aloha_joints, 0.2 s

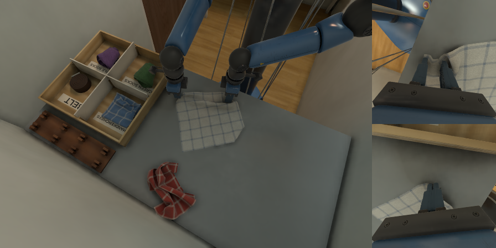R joints -4 -12 88 0 -75 -106, 336 -198 38, 0 0 -100, -94 -34 0, 2. L joints -58 -10 81 -2 -71 -11, 224 -6 14, 3 1 -100, 94 35 3, 30. Torso joints 835. Base. Camera 664 68 731, -30 -22 -93, -50 86 -4
[-1.016, -0.171, 1.410, -0.028, -1.231, -0.188, 0.32, -0.067, -0.214, 1.532, 0.002, -1.317, -1.855, 0.02, 0.835, 0.000, 0.000, 0.000]

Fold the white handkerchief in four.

[-1.005, -0.168, 1.400, -0.034, -1.222, -0.197, 0.26, -0.068, -0.213, 1.531, 0.002, -1.319, -1.855, 0.00, 0.835, 0.000, 0.000, 0.000]
